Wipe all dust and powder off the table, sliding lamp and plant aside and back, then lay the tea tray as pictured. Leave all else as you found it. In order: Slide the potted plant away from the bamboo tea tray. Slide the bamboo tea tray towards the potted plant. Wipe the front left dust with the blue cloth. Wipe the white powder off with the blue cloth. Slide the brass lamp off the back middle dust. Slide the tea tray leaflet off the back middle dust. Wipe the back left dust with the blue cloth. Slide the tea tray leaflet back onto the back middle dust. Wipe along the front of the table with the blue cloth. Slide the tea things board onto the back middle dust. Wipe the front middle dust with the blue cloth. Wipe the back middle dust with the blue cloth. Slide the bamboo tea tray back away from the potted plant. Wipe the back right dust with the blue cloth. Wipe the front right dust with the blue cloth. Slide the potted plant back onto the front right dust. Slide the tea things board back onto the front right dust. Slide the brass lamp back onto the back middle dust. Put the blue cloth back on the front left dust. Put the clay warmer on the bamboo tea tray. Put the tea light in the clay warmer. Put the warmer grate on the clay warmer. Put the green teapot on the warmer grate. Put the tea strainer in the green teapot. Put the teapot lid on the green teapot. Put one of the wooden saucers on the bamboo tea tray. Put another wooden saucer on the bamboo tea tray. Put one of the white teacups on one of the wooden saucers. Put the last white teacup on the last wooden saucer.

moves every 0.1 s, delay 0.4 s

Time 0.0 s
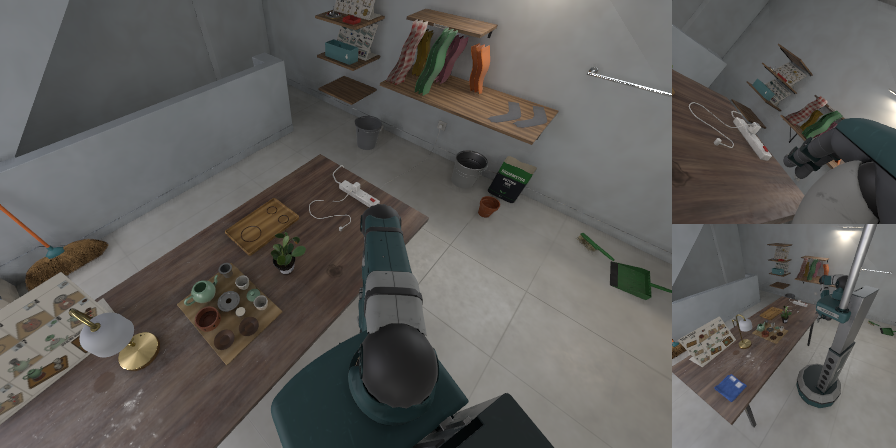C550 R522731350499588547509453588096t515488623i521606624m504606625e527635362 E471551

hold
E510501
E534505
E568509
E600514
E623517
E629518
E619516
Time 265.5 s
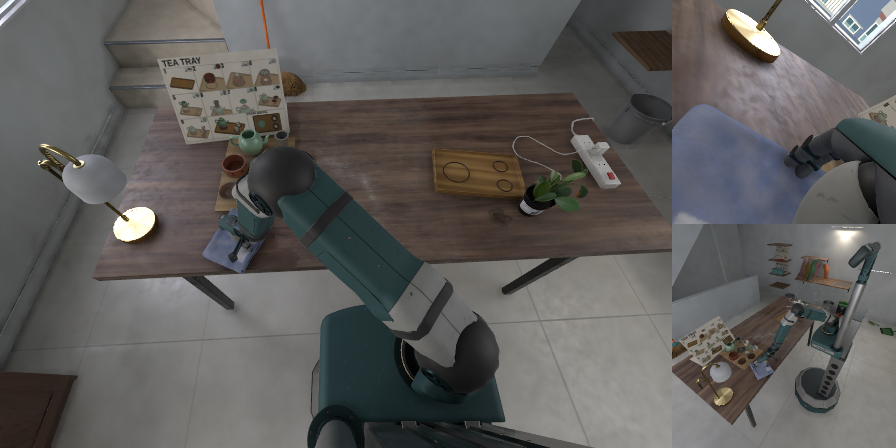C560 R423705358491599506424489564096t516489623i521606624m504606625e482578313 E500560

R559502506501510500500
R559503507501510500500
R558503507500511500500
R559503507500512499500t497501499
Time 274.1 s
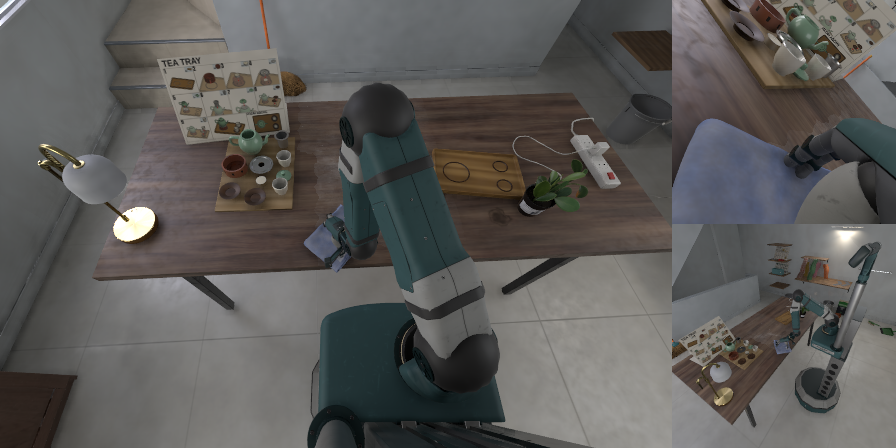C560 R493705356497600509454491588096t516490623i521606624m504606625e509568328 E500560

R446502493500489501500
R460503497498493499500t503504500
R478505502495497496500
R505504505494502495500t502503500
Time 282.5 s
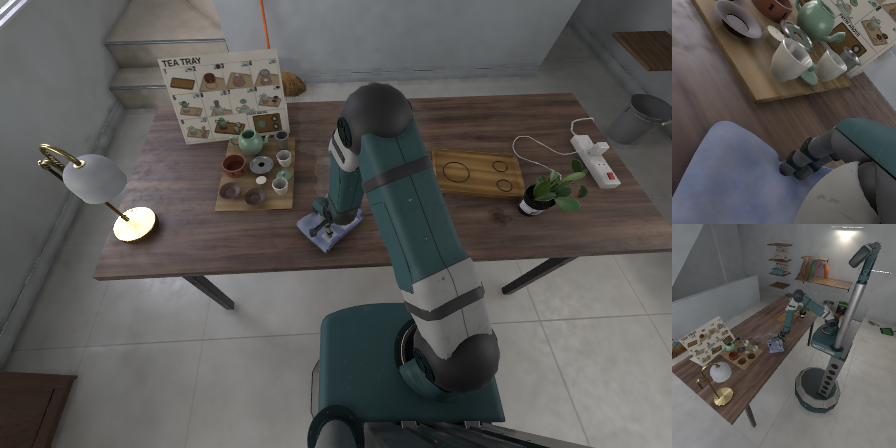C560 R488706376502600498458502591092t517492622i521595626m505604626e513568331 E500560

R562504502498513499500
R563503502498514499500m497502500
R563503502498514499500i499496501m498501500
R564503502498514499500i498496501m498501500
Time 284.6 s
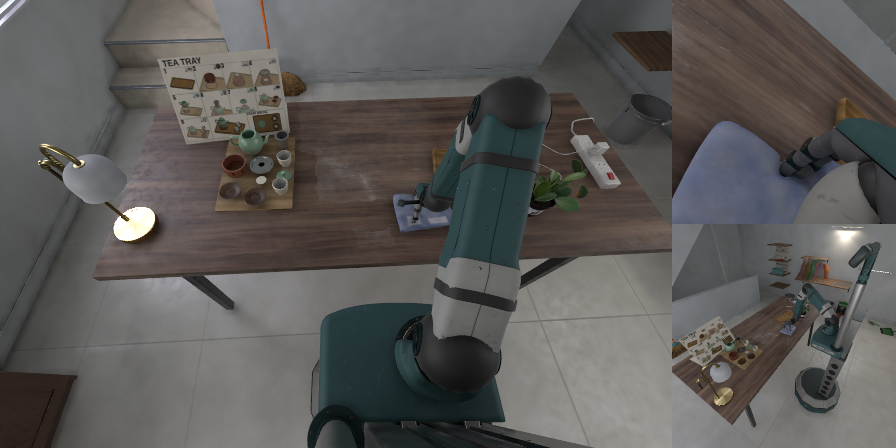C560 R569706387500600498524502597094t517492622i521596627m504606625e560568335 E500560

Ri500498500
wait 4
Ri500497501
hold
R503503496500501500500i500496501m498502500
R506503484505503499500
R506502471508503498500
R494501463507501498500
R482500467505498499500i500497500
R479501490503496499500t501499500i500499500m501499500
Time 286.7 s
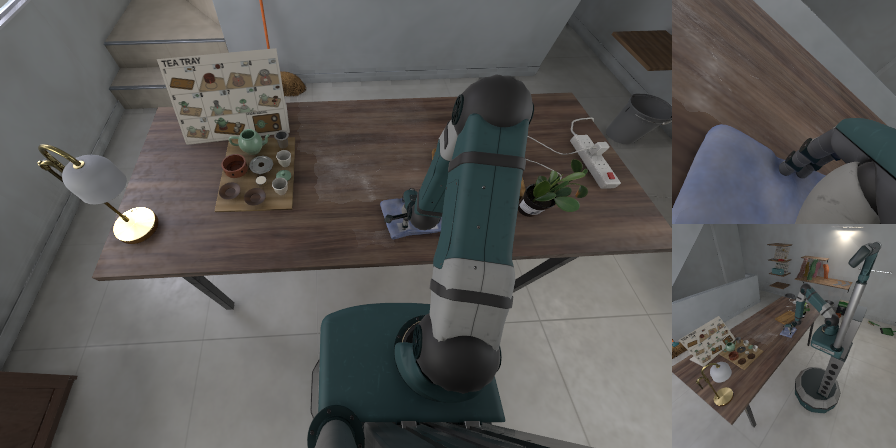C560 R554705383501600510512490599096t515491622i521599626m504607625e550569337 E500560

R442502497500487501500
R443503502497488500500t503500501
R445504510494489500500
R452504524492491499500
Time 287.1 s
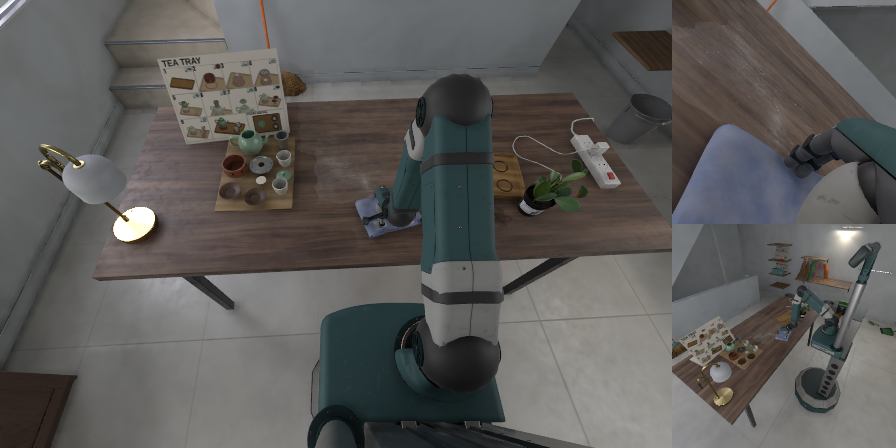C560 R534705383500600510495490599096t515492622i521606624m504607625e540569337 E500560

R458502534491493498500
R458502539494494499500i501501500
R458502537498495500500
R464503528499496500500
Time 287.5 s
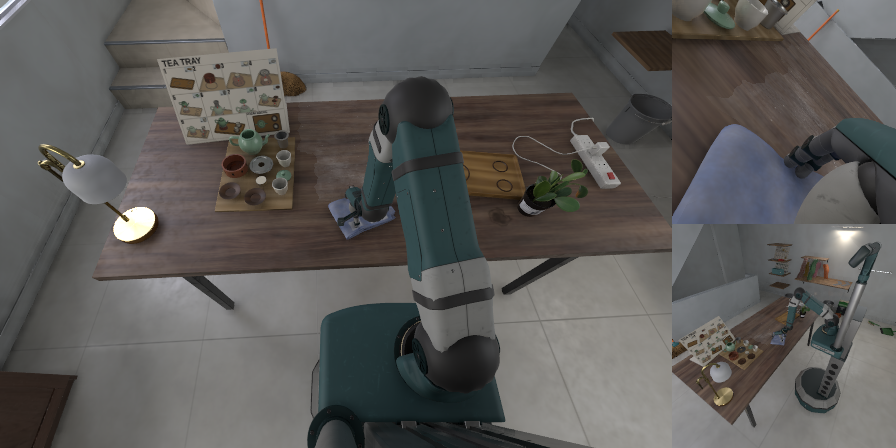C560 R509706386499600503476497597096t516490622i521605624m504606625e524570336 E500560

R473503514499496500500t500501500m501502501
R489503494
R506503481499500500500
R528503483499505500500t499500500
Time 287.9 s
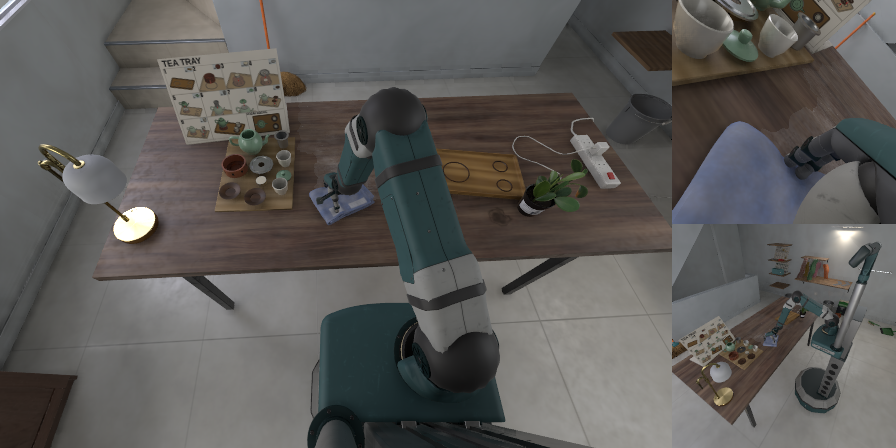C560 R493706401501600497468503595096t518491623i521606624m503605625e518576337 E500560

R545503492499509500500t499500500i500498501
R554503498498511500500m500497501
R557503501498511500500
R559503502498512499500t499500500i500498501m499496501
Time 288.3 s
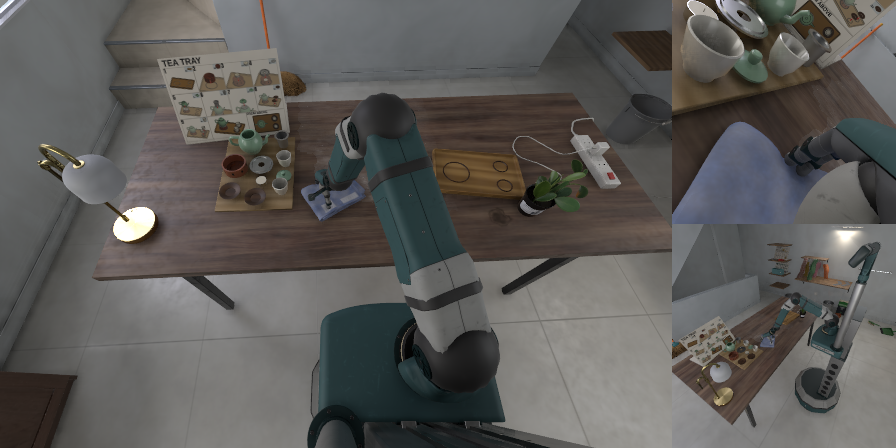C560 R492706399501600498467502594096t518492623i522607624m505609625e519574336 E500560

R561503502498512499500t498500500
R561503502498512500500m498496501
R561503502499512500500i499499500
R562503502499513500500
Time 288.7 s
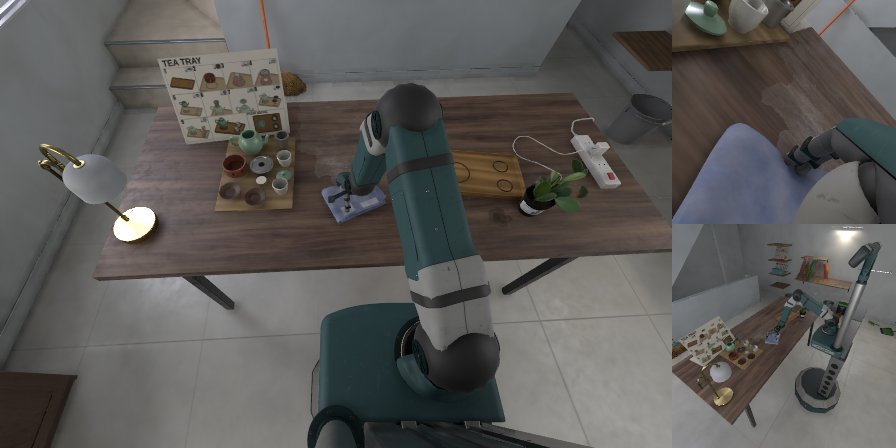C560 R513706399500600498481502598096t518492623i522607624m506608625e530572338 E500560

R562503503498512500500m498497501
R560504507498512500500i499503499m498498500
R553504513498510500500
R535504527t499501500i499505498m498500500
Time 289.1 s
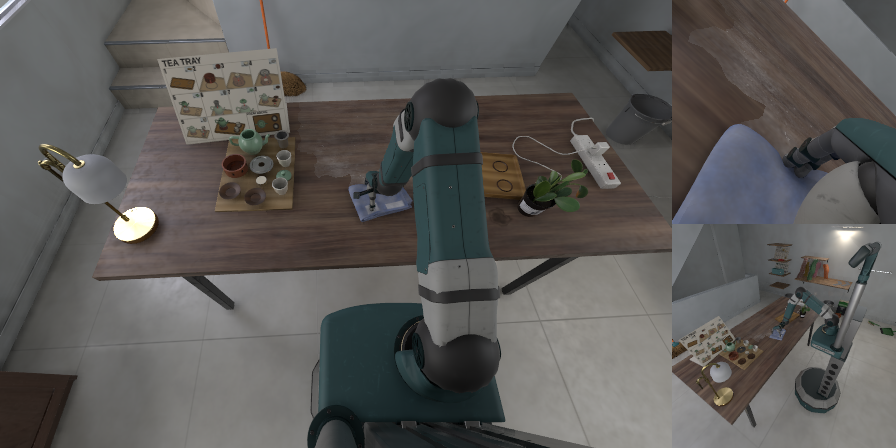C560 R536706400500600498498502600096t517492623i522603625m505606626e543571339 E500560

R512503537498501500500
R485503531499496500500i500503499
R464503517499492500500i501504499m500504500
R450503504499490500500
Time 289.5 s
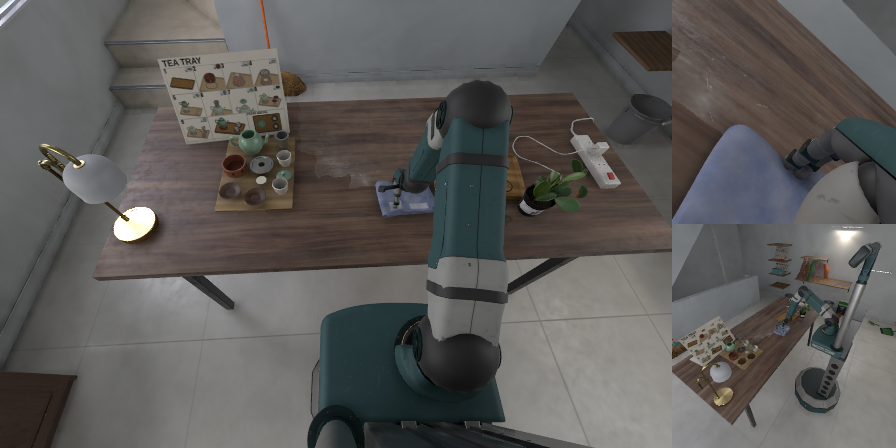C560 R557706405499600498513502599096t517492623i521604625m504604625e553574340 E500560

R443503498499489500500i502502499m501503500
R441503496499489500500m502501501
R440503496499489500500
R439503496498489501500t501500500m502500500
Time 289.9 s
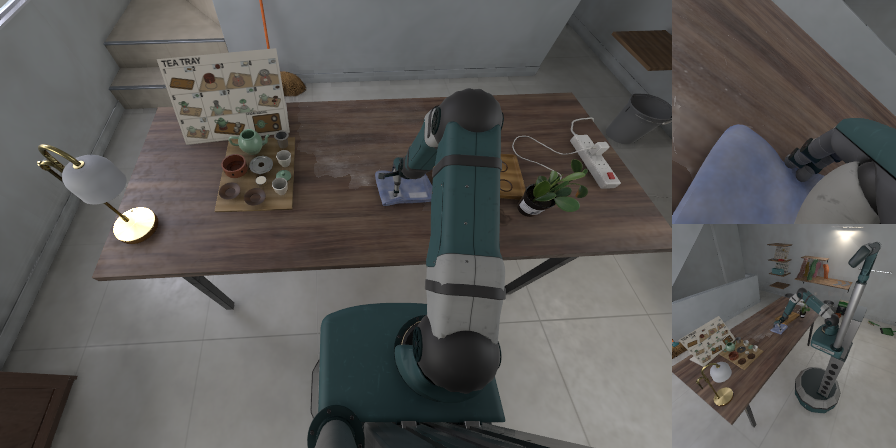C560 R552706415500600498508502600096t515492622i520606624m502605625e549577342 E500560

R438503496498489501500i501502499m502500500
R438503496499489500500m502500500
R439503496499489500500m502500500
R439503497498490500500m502500500
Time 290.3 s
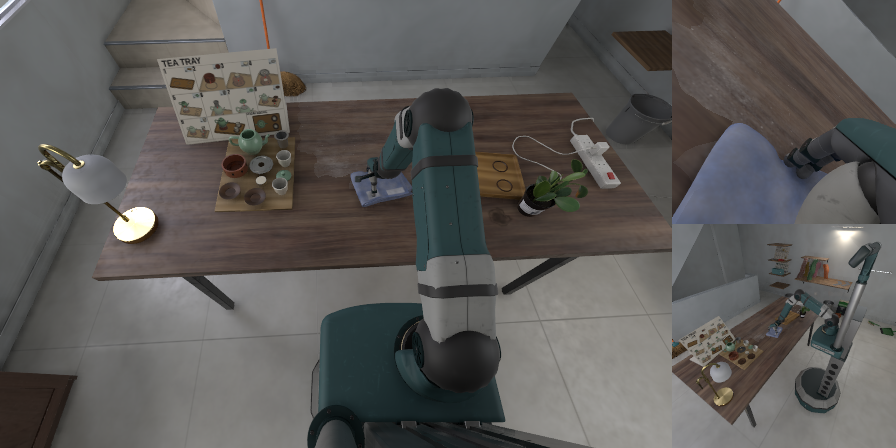C560 R526706414501600498491502600096t515492622i521606624m503607625e535577342 E500560

R442503502498491500500t502500500
R455503517499494500500i500504499m502500501
R471503530
R485503532
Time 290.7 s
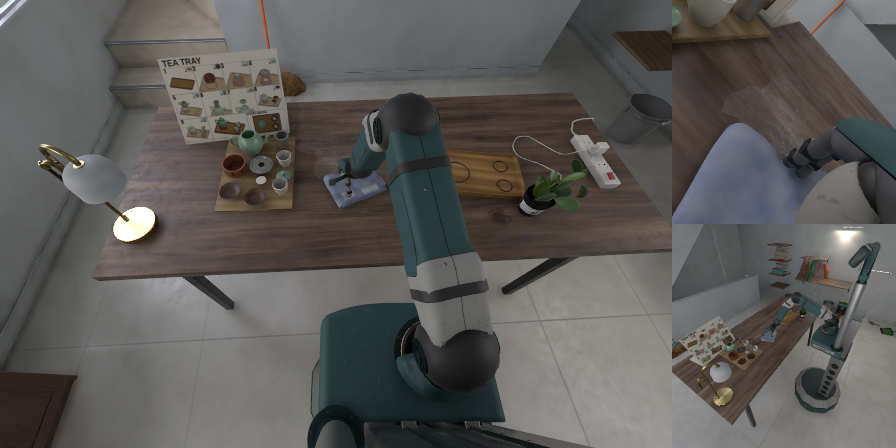C560 R503706414501600498476502597096t515492622i521605625m504607625e523580340 E500560

R493503525499501500500m501502500
R497503514i500499500m500503500
Ri500498501m499504500
Rt499500500
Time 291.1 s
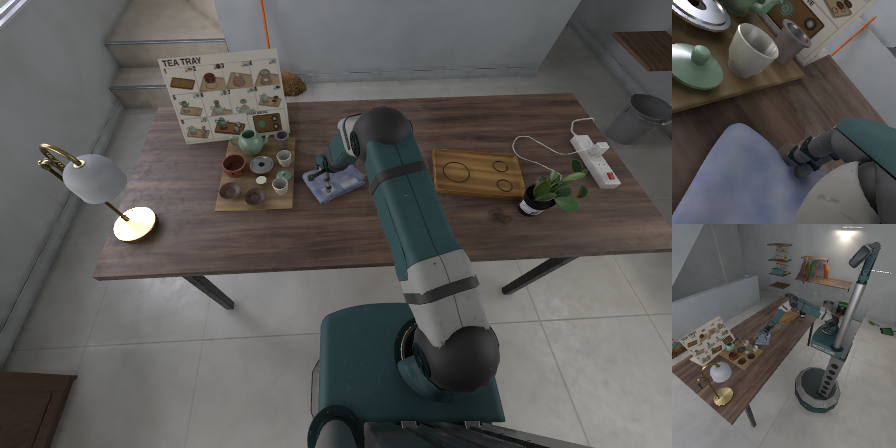C560 R488706422501600498469503595096t517492622i522608623m505604626e518588342 E500560

hold
Ri499498501m499504500
hold
Rm499504500
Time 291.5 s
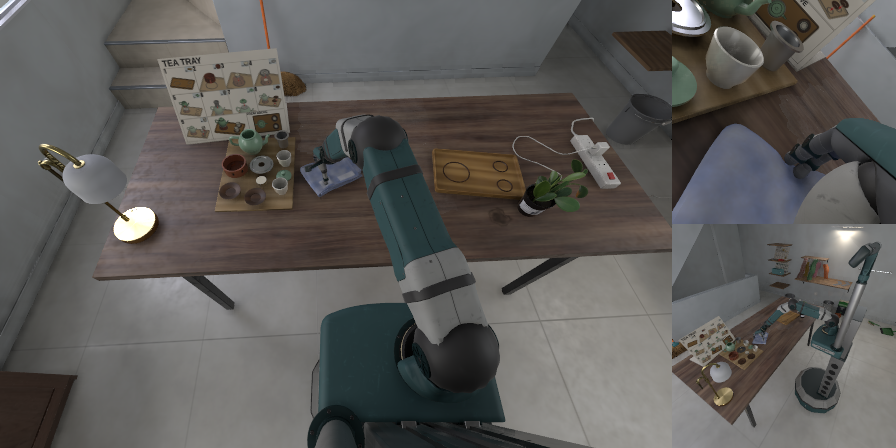C560 R487706428501600498469502595096t517492622i522608623m505605626e518591343 E500560

Rm499503499
Rt499501500i500498501
Rm499503499
Rm498503500
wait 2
Ri501499500
hold
Ri501500500
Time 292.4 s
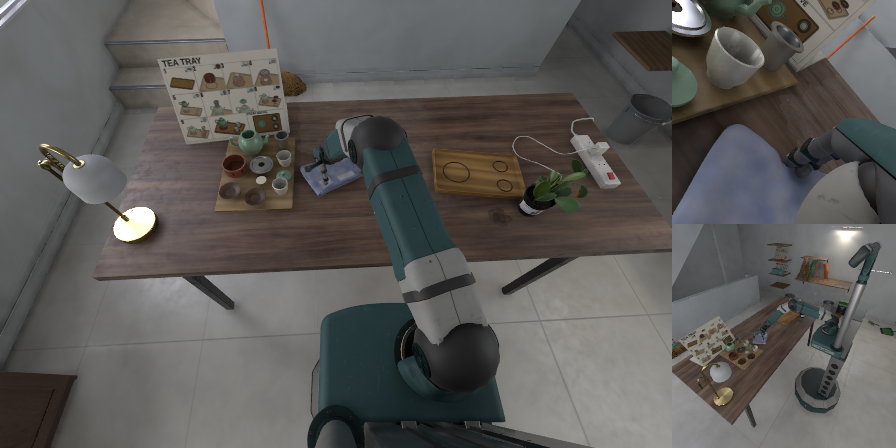C560 R487706428501600498469502595096t516492622i521605624m504607625e518591343 E500560

hold
R501498500i500503499
R501488500
R506482500499501500500m500502500
R515483500499503500500t499497501m501500500
R519493500499503500500t499496501m501498500
